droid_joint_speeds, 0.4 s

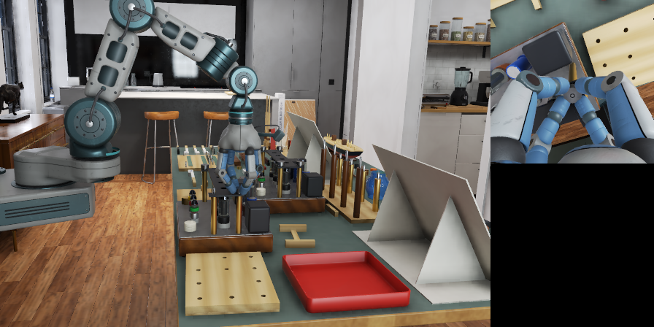R joints 56 -33 13 115 0 52 159, 467 -272 178, 0 0 -100, -100 3 0, 17, tips 0 -18 157, 19 0 158, 0 18 157, -18 0 157. Torso joints 592. Base. Camera -113 -1197 470, 53 82 -21, 84 -54 2

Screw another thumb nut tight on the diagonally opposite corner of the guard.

[0.00, 0.00, 0.00, 0.00, 0.00, 0.00, 0.00, 0.81, 0.000, -0.045, 0.014, 0.061, 0.000, 0.024, -0.001, 0.060, 0.023, -0.059, 0.000, 0.024, 0.000, 0.000, 0.000, 0.000]
